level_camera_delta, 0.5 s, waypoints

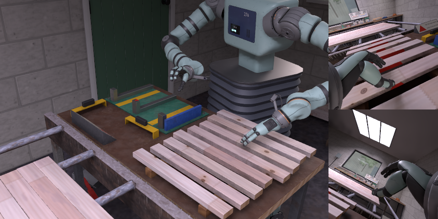R 52 497 1209, -31 42 -85, -37 -88 -30, 47, tips 13 10 105, 18 69 105, 3 69 105. L 306 633 1029, -41 83 37, 72 5 69, 50, tips 13 -8 105, 18 -70 106, 4 -71 105. Base. Camera 705, 0 45 89, 100 -1 0

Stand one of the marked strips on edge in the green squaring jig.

R500501500500500500501t500500500i500500499m500500500 L503516506500500500501t500500500i500501500m500500500 B500500500
